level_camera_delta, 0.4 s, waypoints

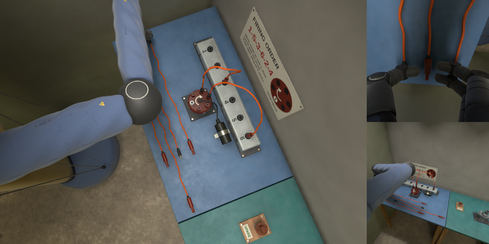R -225 1088 585, -4 100 8, -92 0 -38, 33, tips 0 -28 158, 15 27 160, -15 27 160. Base. Camera 1121, 0 98 18, 100 0 0

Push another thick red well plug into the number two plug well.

R501524495500500500499i500501500m500500500 B500500500
